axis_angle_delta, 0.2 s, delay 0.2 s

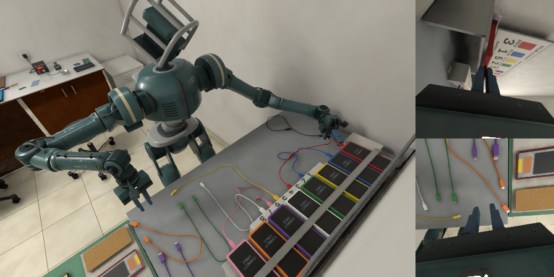R 332 -329 119, 17 3 -98, 14 -99 -1, 23. L 607 449 111, 78 -63 -2, 0 -2 100, 6. Base. Camera 825 -334 766, -64 39 -66, 60 79 -10

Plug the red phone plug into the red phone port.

right position: 0.1 0.0 0.0; rotation: 0.45 0.89 -0.02 0.1
left position: 0.7 -0.4 0.0; rotation: -0.53 -0.46 -0.71 0.1; gripper: 0.2
